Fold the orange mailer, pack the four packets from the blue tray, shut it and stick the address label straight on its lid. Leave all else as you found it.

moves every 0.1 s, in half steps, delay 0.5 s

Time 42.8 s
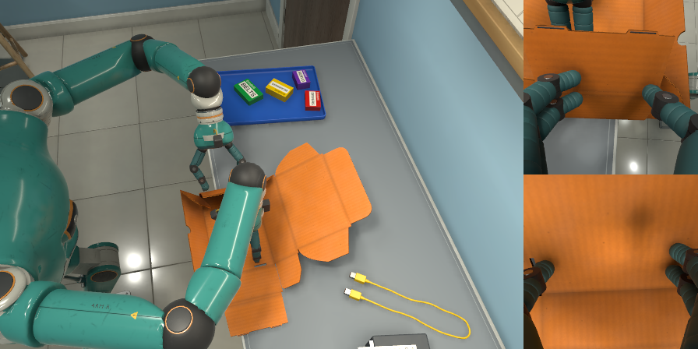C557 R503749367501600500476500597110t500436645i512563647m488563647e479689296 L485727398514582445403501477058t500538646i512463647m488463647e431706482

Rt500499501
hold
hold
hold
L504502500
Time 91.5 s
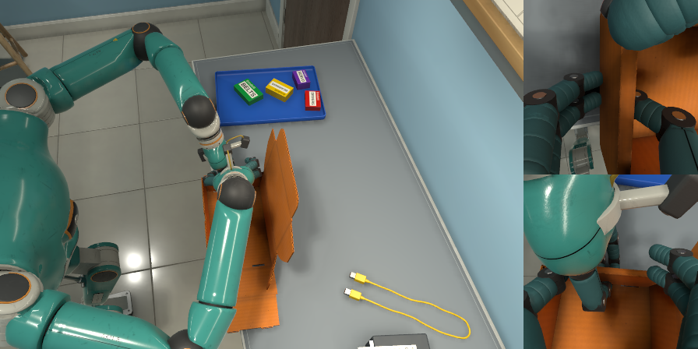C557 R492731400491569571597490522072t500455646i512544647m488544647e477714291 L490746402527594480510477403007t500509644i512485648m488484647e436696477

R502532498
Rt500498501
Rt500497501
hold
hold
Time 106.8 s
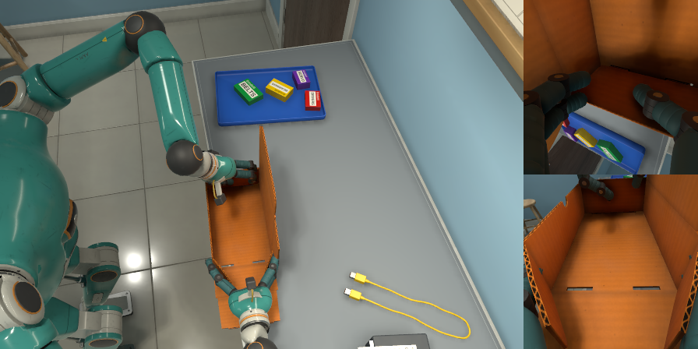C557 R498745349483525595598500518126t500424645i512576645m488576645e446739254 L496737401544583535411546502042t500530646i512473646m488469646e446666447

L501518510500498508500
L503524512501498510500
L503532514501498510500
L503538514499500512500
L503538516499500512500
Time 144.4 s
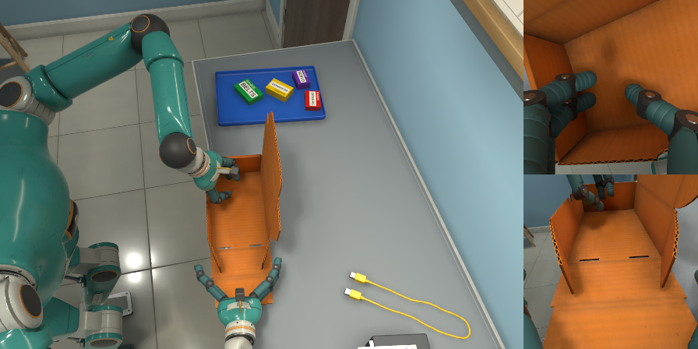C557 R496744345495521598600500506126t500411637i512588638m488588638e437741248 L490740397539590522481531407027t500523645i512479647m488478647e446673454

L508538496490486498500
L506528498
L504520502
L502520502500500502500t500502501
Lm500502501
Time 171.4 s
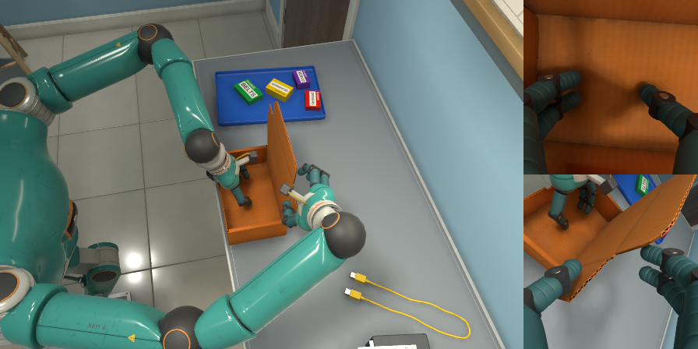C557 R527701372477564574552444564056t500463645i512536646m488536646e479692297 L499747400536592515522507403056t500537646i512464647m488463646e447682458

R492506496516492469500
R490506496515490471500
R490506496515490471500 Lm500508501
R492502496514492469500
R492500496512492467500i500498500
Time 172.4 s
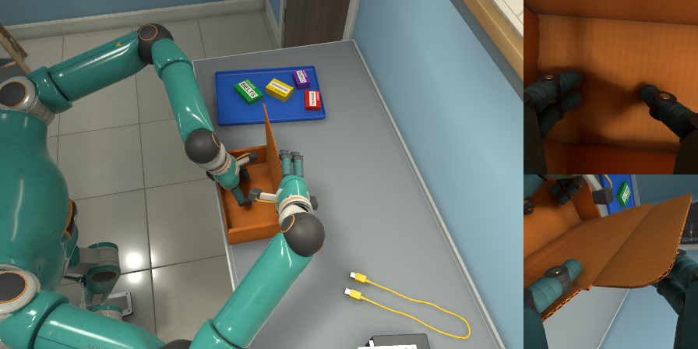C557 R520702378495552585510416553057t500462645i512538647m488536646e475704282 L499747400536592515523507403056t500537645i512464647m488463647e447682457

R496514498510488462500 Lm500506500
R498518498508490462500i500495499
R500526500506492462500i500494499
R502538500506494462500i500493499
R504550502505498474500e483532481
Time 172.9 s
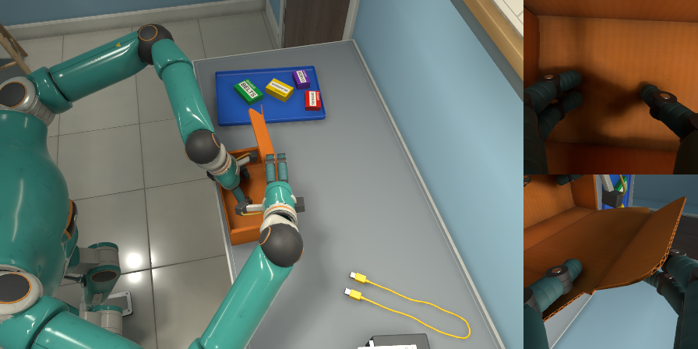C557 R518703377504546589480413546057t500463646i512539647m488536646e472709275 L499747400536592516523507403056t500538645i512464647m488465647e447682457

R508562502502502496500t500493501i500492499
R510562502497508514500t500492501 Lt500499501
R512558505495514524500t500491501
R508534498495514520500t500494500i500491499 Lm500505501
R505502488493506512500t500507499i500491500 Lm500505500
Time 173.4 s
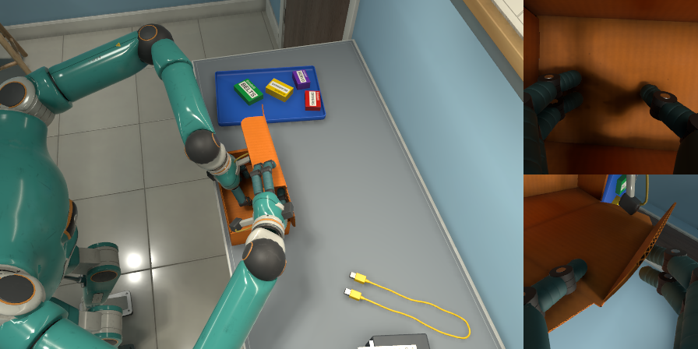C557 R516709377512538592453421539052t500468645i512538647m488536646e468717269 L499747400536592515523507403056t500538645i512464647m488465646e447682457

R504480468494502506500t500510499i500491500
R507470444496502506500m500491500 Lt500499500
R507480440497506514500t500505499
R508496456497510526500t500495500i500496500
R508506468496510534500i500496500
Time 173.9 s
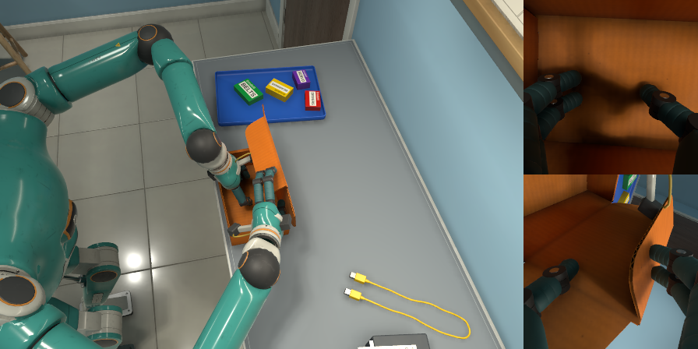C557 R516714375515540591466416542066t500461646i512541647m488545646e466718267 L499747400535593515523507403056t500537646i512464647m488464647e447682457

R507506472496512536500t500494501i500495500e497478490 L498524502500500502500
R509506472496512536500e497476490 Lt500499500
R509506472496512534500i500498500e496482492 Lm500505501
R507506472498512534500i500501500
R507506472498512536500
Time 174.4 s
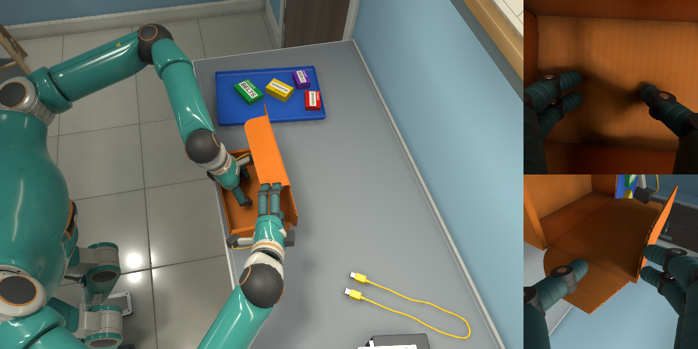C557 R517710363513544589484413546055t500466645i512539647m488537647e463713261 L499747400536592515523507403056t500537646i512464647m488464646e447682458

R507508470496512536500
R507508472496512534500
R507508478496512534500 Lt500499500
R509508486498512536500
R508508492498512536500
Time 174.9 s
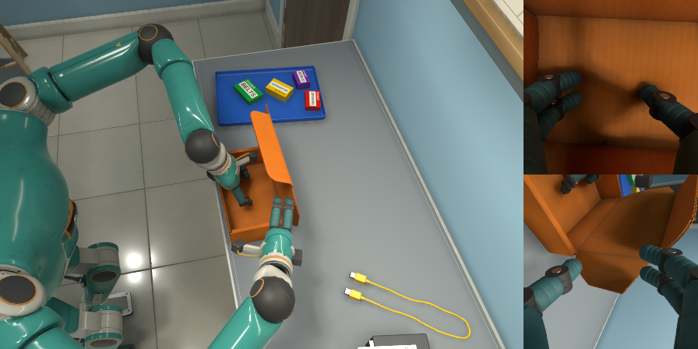C557 R519711355508550586519414548056t500463646i512535647m488537647e462708259 L499747400536592515523507403056t500537646i512464647m488464646e447682458

R508512496496512534500 Lm500504501
R508512496496512534500
R508512496498512536500
R508512496498512536500
R508510496496512534500e507492510
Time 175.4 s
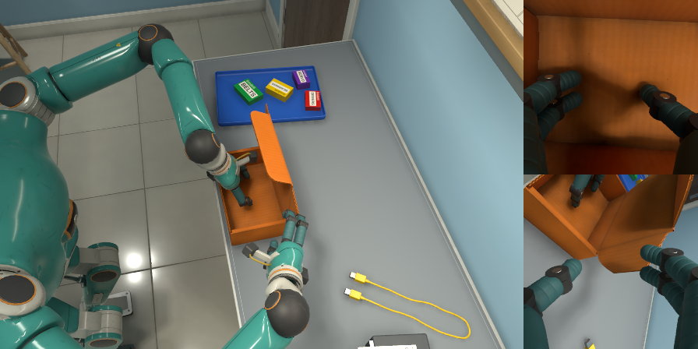C557 R520713349501553584552428545056t500463646i512536647m488537647e463707259 L499747400536592515523507403056t500537645i512464647m488464646e447682457

R508510496496512534500e506490508
R506512494498512534500
R508512494498512534500
R508512496496512536500
R510512501496512536500
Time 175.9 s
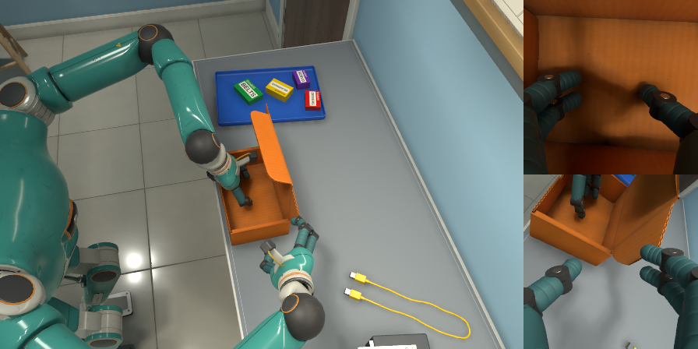C557 R522716348493555583577450539056t500463646i512536647m488537647e465706262 L499747400536592515523507403056t500537645i512464647m488464646e447682457

R512514507498512534500
R511514511498512534500
R511514513496512534500
R509510510497508526500
hold
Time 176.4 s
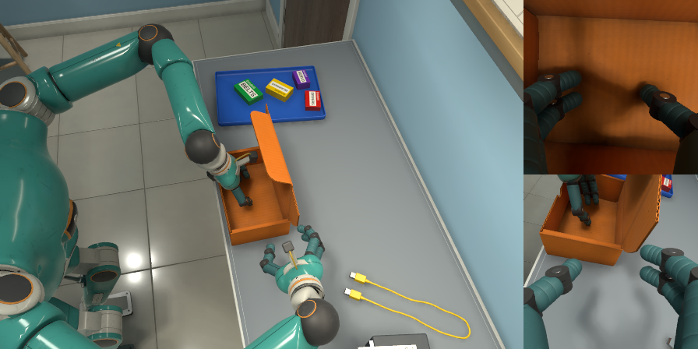C557 R523718347485553583593480530056t500463646i512536647m488537647e467705266 L499747400536592515523507403056t500537645i512464647m488464646e447682457

hold
R502502502
R501502520500498496500
R498502538502496494500 Lm500503501
R498502546502496492500
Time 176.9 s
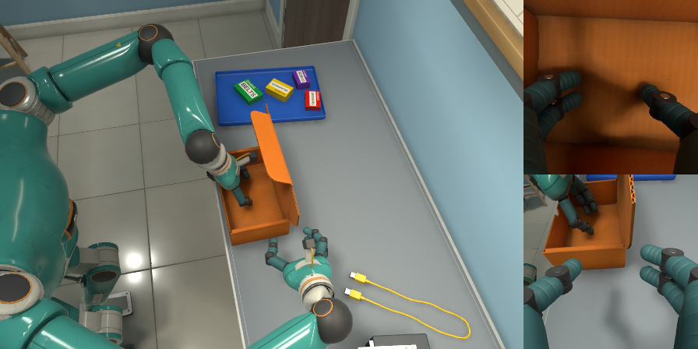C557 R525721349479550584598504522056t500463646i512536647m488537647e470706271 L499747400536592515523507403056t500537645i512464647m488464646e447682457

R492502544502496492500
R469502520e489500477
R446502495e469500444 Lt500498500
R434504489500506500500e459496430
R432502503500512500500e457494434
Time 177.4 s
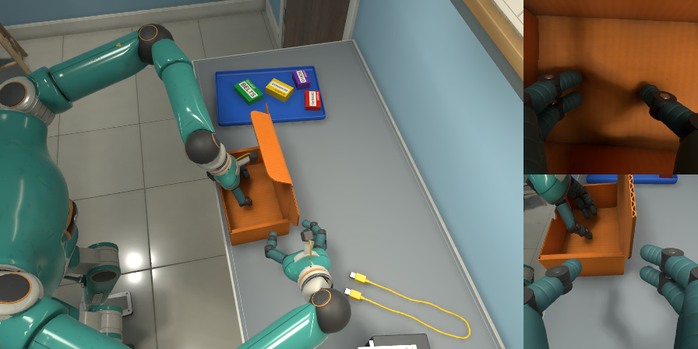C557 R524721356479550584597500524056t500463646i512536647m488537647e472707274 L499747400536592515523507403056t500537645i512464647m488464646e447682457

R442500529500516502500i500497500e470492456
R459498552502518502500m500497500
R477500569502518502500i500492499 Lt500499501
R494500578502516502500i500491499m500499500
R512500577500512504500i500493499 Lt500500501
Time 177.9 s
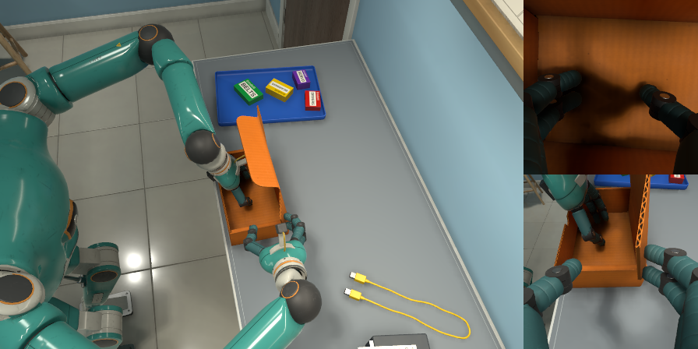C557 R511721358484550585598497520060t500463646i512540647m488538647e464707261 L499747400536592515523507403056t500537645i512464647m488464646e447682457

R519500561i500497500 Lm500504501
R510500504500496500500i500500501
R497502448500490498500i500502501
R498504420500486498500i500503501 Lt500499500
R502504416500484498500i500504501e474494463
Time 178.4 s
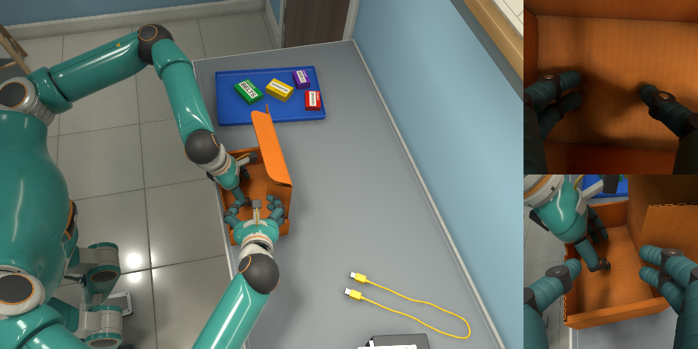C557 R506721375497550587600499504054t500463646i512533646m488536647e466706264 L499747400536592515523507403056t500537646i512464647m488464647e447682457

R508504416500488500500i500504500
R510502422
R506502454
R503500486
R502502500
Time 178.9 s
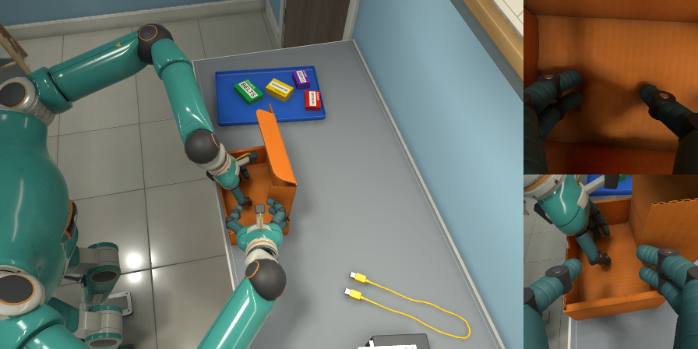C557 R506721363490550586599498513055t500463646i512533647m488536647e463706259 L499747400536592515523507403056t500537646i512464647m488464647e447682458

hold
hold
hold
hold
R504504502
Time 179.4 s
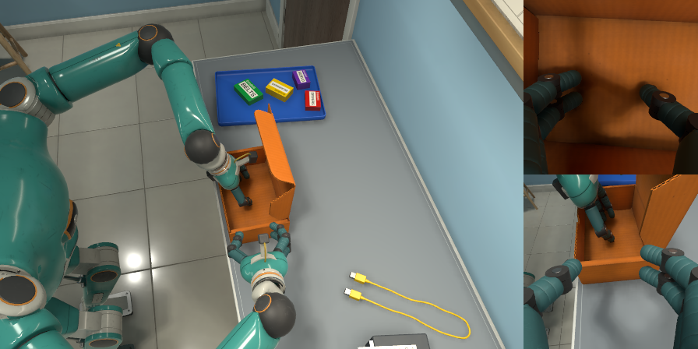C557 R507721353488550586599498515056t500463646i512536646m488536647e459705254 L499747400536592515523507403056t500537646i512464647m488464647e447682457

hold
Lt500500499
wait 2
R494502504493490490500 L484482499502496494500t500499500
R486502507487480479500 L466438498505494484500
R482498509485476477500 L456406500505496480500m500499500e478438509
R480498507485474477500 L450410507505500486500e471438517
R482500507485474477500 L461438522499512490500m500497499
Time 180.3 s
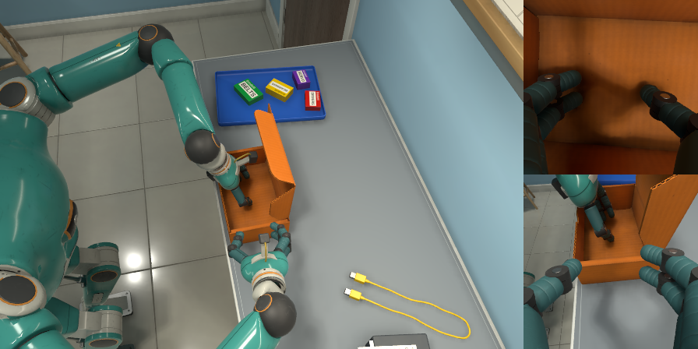C557 R507721353488550586599499515056t500463646i512536646m488536647e459705255 L499747400536592515523508403056t500538645i512464647m488464646e447682457

R482504509483476477500 L476468537495524490500
R481502511483476475500 L482486545493532490500
R482500509485474475500 L484488547493534490500
R482500507485474477500 L484490547492534492500
R480502509483476477500 L486490547492536492500
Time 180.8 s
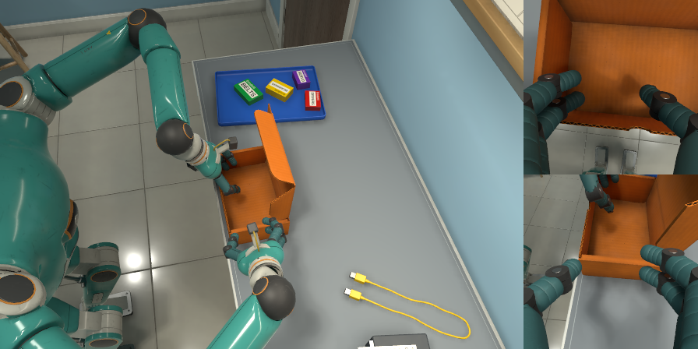C557 R503721354482562576592484535056t500463646i512536646m488536647e463703259 L489729401546586519525508403055t500537645i512464647m488466647e440670463

R480502509483476477500 L486492549491536490500
R482502509485476477500 L486492549491534490500
R487502515485474477500 L486492547490534492500
R493502522485474477500 L488492545492536492500
R497504526485476477500 L496492544493536490500
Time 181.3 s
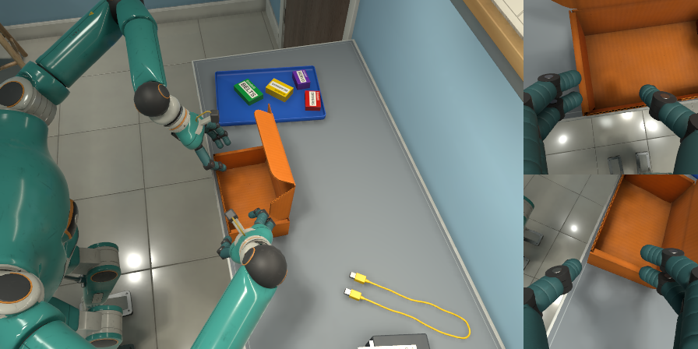C557 R498722356481577561576472559056t500463646i512536646m488536647e466699264 L484725413557582497495500400055t500537645i512464647m488464646e421673485

R499504528485476475500 L508494540491536490500
R500504530483476475500 L520496537490536492500
R500504530483476477500 L528496533493536490500
R500504530485476477500e516480545 L532496532493536490500
R498504530485474477500 L532496532493534490500
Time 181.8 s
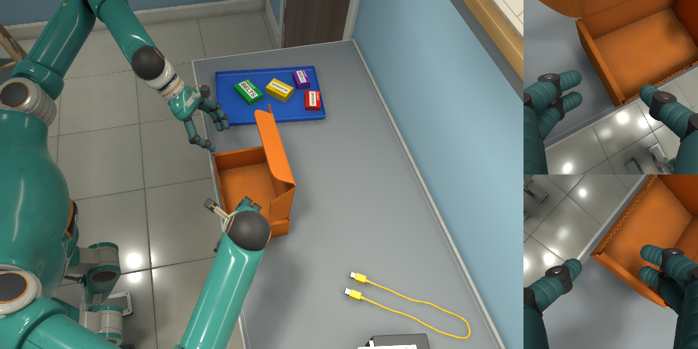C557 R494723360486588545552468579056t500463646i512536646m488536647e471697272 L481722425558576471462494408055t500537645i512464647m488464646e396677499

R498502530485474477500 L533498530491536490500
R500504530485476477500 L533498530491536490500e532518496
R500506530485476475500 L533496530491536490500e536518494
R498504530485476475500 L533496528491536490500
R498502530485476477500 L535498526493536490500
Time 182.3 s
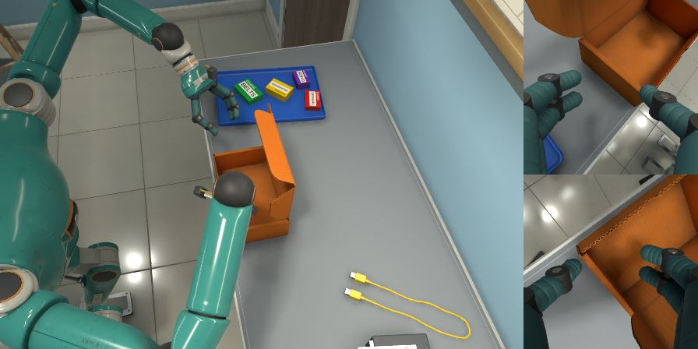C557 R495724368498596530525472593056t500463646i512536646m488536647e476692284 L487721434551567446433491426055t500537645i512464647m488464646e392680501

R499506528485474477500 L539498522493536488500
R499506528485474477500 L552500507491534490500
R503512528487478479500 L556502495492532492500
R517546525493488486500 L536500492496520494500
R529580519 L512500497
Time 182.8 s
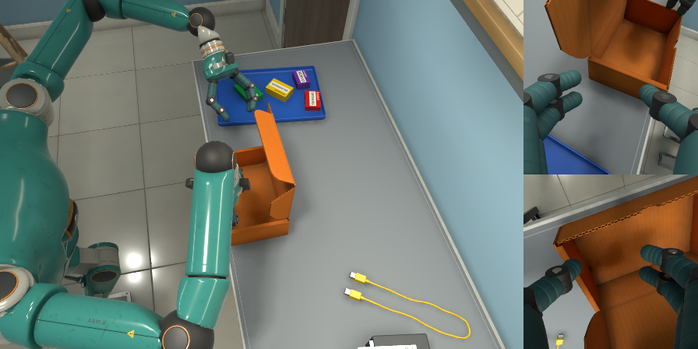C557 R495725376514598517497484599056t500463646i512536646m488536647e479689296 L496720442534557426412492453055t500537645i512464647m488464646e404687498

R531590518
R527582515
R520566509e502528506
R510548502 Le502496500
R504526500
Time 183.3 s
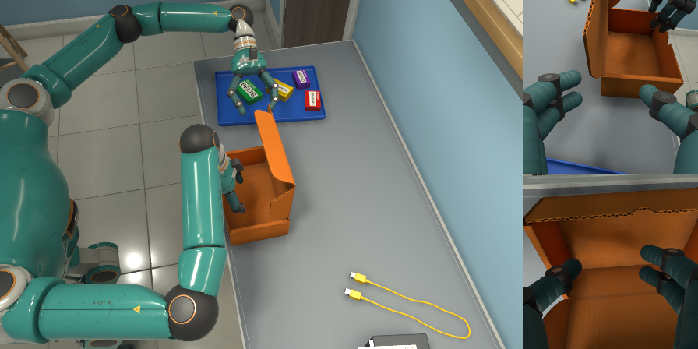C557 R498733383528596510477497597056t500463646i512536646m488536647e480692304 L506719442517550415402498478055t500537645i512464647m488464646e422693490

hold
hold
Ri500500501
hold
Ri500501502
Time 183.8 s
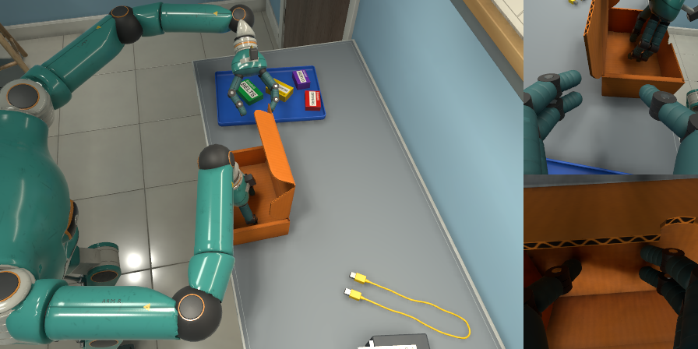C557 R503748386529595510477497597056t500463645i512536646m488536647e480698306 L506719442518550415402498478055t500537645i512464647m488464646e421693490

hold
L506502502
Ri500501502
L504502500
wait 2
L507502484
Rt500501501i500502502 L510502466
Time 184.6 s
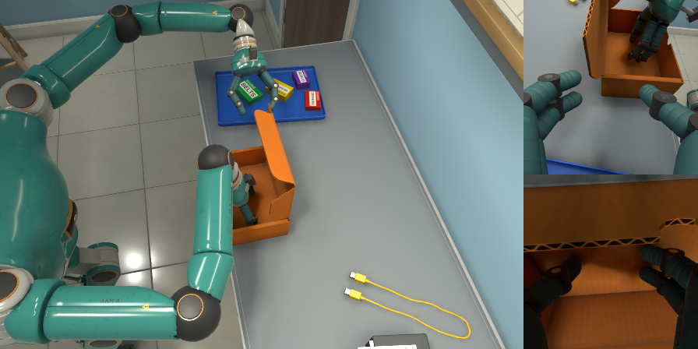C557 R503748386529595510477496597056t500463645i512536646m488536647e480698306 L506719442518550416403498478055t500537645i512464647m488464646e422693490

L512502459500500498500
L506500462
R502526498498500502500 L477500471
L449500481
Ri500502502 L437500481500494500500e436482539
L442500467500490500500e432476533
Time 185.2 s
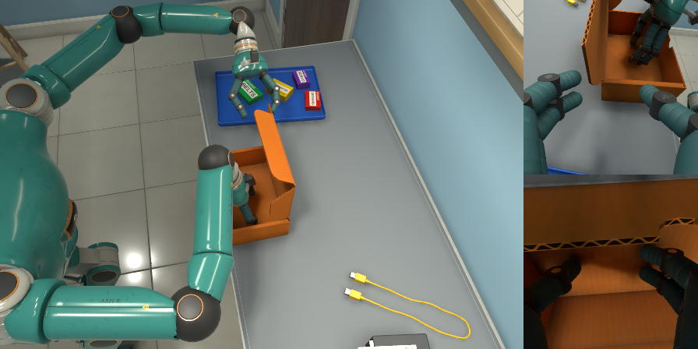C557 R503748386529595511477496597056t500462645i512535646m488536647e480698306 L507719439518550416403498478055t500537645i512464647m488464646e422693489

Ri500503502 L462500450500484500500m500502500
L485500435498482500500i500503500m500503500
L510500428498482500500i500506500
Rt500502500i500504501 L528502425500486500500i500508500m500501500
L544504432500490500500i500508500
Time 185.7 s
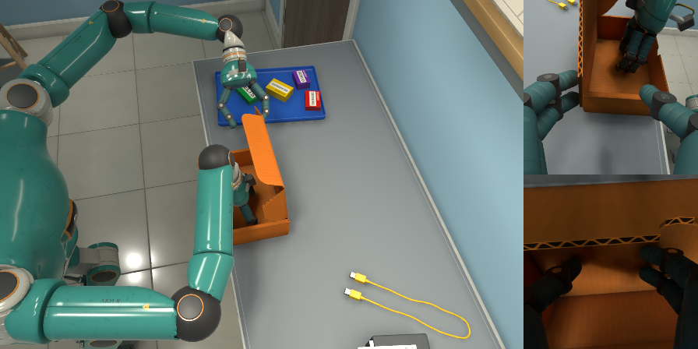C557 R503748386528595510477496597056t500462646i512535647m488536647e480698306 L497719430522550416403499474058t500537645i512462647m488462647e410690496

Ri500504501 L544504452500494500500
L512502501500504500500e508496494
L478502547500510500500
L464500570500514500500i500498500
L466500576500516502500i500497500
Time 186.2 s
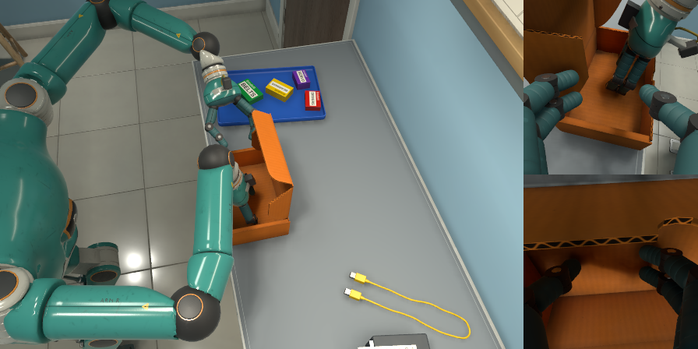C557 R503748386529595511477496597056t500463646i512536647m488536647e480698305 L497719413536550421409500459055t500537645i512465646m488464647e413688495

L472502577500512502500i500496500
L476502573
L486502545
Rt500500501 L497502516
Li500499500
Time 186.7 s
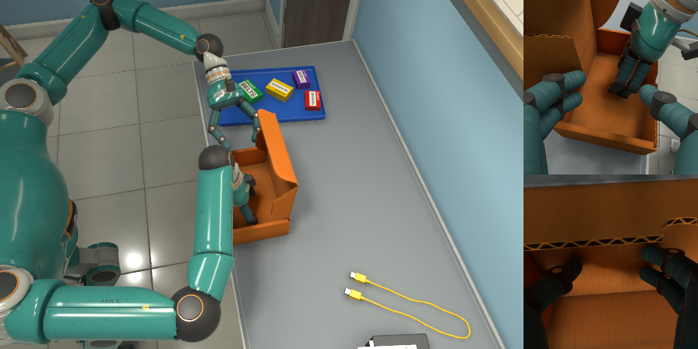C557 R503748385529595510477496597056t500463645i512536646m488536647e480698305 L494719420530550419407500465054t500537645i512468646m488464647e408688497

hold
R498520500t500496501i500508502m500504500 L502502506502500500500t500504500i500495500m500496500
R488492495t500495501i500509502m500505500 L491506530514498505500t500506500i500494500m500494500
R474458493t500494500i500510501 L479510555528496509500
R467428488i500505500 L471510567533496512500
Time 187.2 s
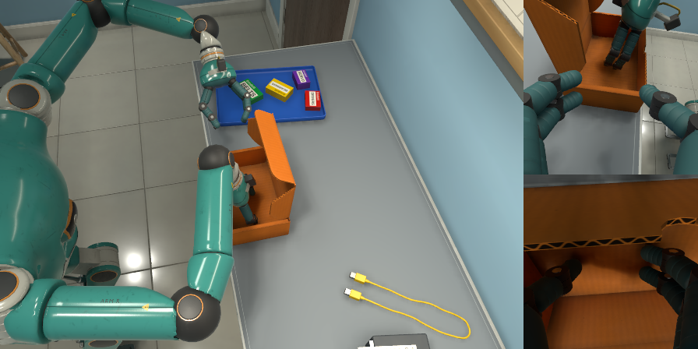C557 R503748385529595510477496597056t500463645i512536646m488536647e480698306 L490719432527550418405499468055t500537645i512465646m488464647e402688499

R463420482t500499499i500498499m500501500 L469510568535498514500i500498500
R461424480i500496499 L471512567535496514500e484474499
R465430472500498502500 L471512567535496514500
R485454445502494504500 L469512567535496512500
R504478416506490508500 L471512567535496512500
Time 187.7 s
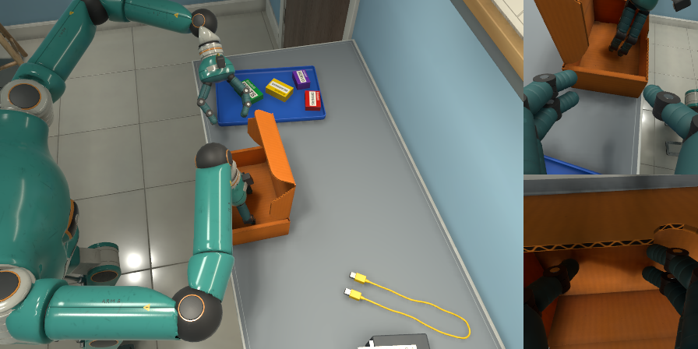C557 R501744385528596510477497597065t500459646i512543648m488540647e480696305 L488720438526559424406499467064t500541645i512460646m488460647e400686500

R515492401507490510500 L473512565535498514500
R517492401507488510500e465500390 L475512561531498514500
R515492403506488508500 L484508537520498507500
R515490403506488508500 L493502514
R515492403505488510500 L498502500502500502500
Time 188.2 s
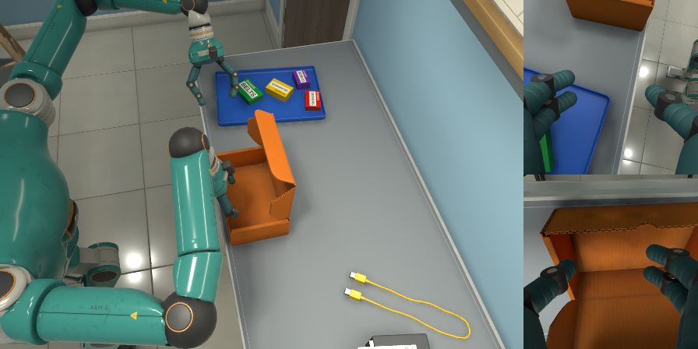C557 R492725374526596512474495596066t500458645i512541647m488540647e478688292 L478724460520585451407500463067t500542645i512458646m488459647e393680501

R517490403505490510500
R517490403506490508500
R515492411506490508500
R507496444504492504500 L500500500
hold
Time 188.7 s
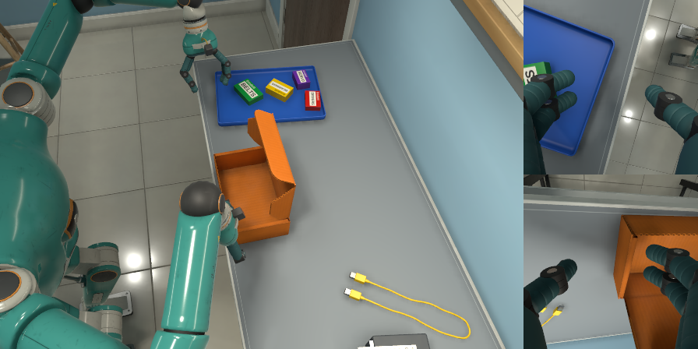C557 R495722350517596521465486593066t500458645i512541647m488540647e468688269 L473726471514594468408501461067t500542645i512458646m488459647e392679501

R502500500
hold
hold
hold
R498500500
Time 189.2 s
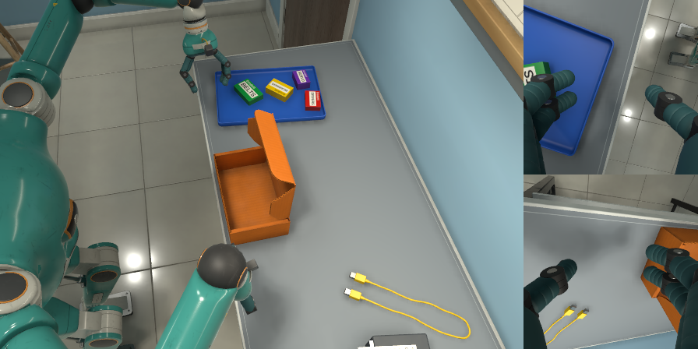C557 R499720327507596527458478588066t500458645i512541647m488540647e455687252 L473726470513594469408500461067t500542645i512458646m488459647e392679500

R498498500 L498500498
hold
hold
hold
B501502498
B503507493
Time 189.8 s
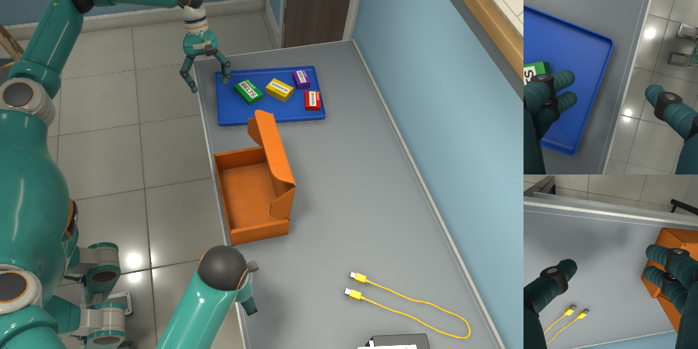C557 R499720327507596527458478588066t500458645i512541647m488540647e455687252 L473726470513594469408500461067t500542645i512458646m488459647e392679500

B506514486
B510522480
B512527475
B513530472
B514531470
B514530471
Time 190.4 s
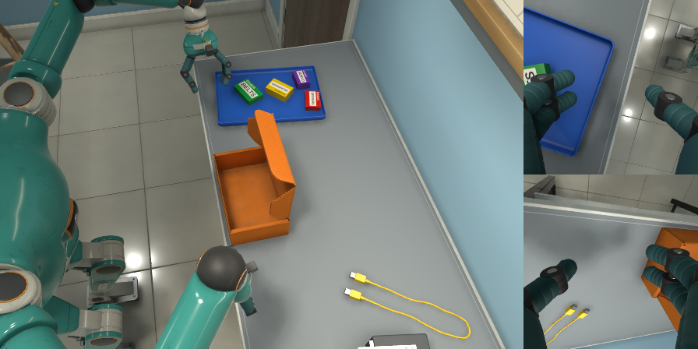C557 R498720326508596527459478589066t500458645i512541647m488540647e453687253 L475725470513594469407500463067t500542645i512458646m488459647e396679503

B513527474
L500500500 B510523478
B507517484
B504509491
hold
